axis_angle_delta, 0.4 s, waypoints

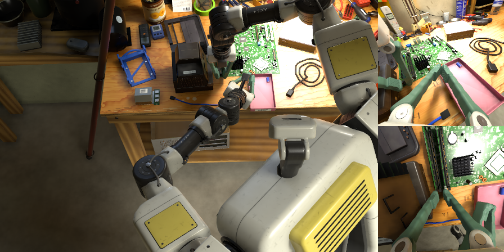R 644 -318 938, 7 -6 -100, -69 -73 0, 12. L 544 -368 953, 34 -84 -42, -93 -24 -29, 0. Camera -35 404 2258, 40 -31 -86, -70 -71 -7

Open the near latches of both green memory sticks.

right position: -0.6 0.6 -0.9; rotation: 0.47 0.85 0.21 0.2
left position: 0.1 0.0 -0.1; rotation: 0.19 0.98 -0.09 0.1; gripper: 0.0
